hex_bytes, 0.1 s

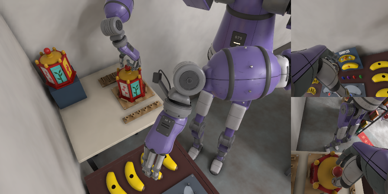R -140 645 776, -35 94 2, 94 35 -4, 37, tips 15 21 124, 24 72 125, 7 73 125, -10 40 66. L -7 516 259, 0 100 0, 58 0 82, 96, tips 15 12 123, 21 -106 124, 4 -106 125, -13 -107 122. Base. Camera 1632, -6 75 66, 100 8 0

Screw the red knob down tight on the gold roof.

80F7FB8027E670A5509E7800800800800800800800800800800800800800800800800800800000800800800800800800800800800800800800800800800
